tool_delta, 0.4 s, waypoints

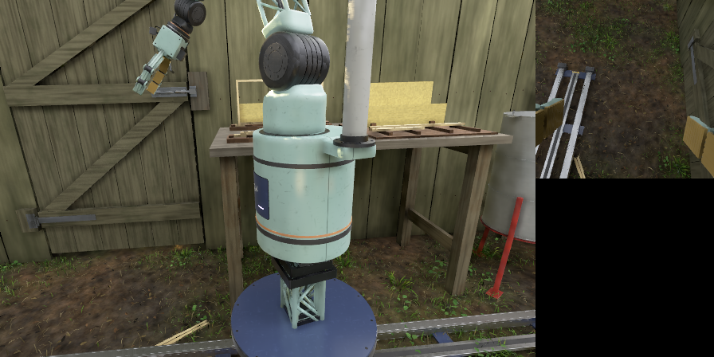R -472 -4 1176, -59 81 -5, -9 0 100, 151. Base. Camera 1007, -1 30 96, 100 3 0

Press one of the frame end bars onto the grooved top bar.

R485492523503497505460 B500500500
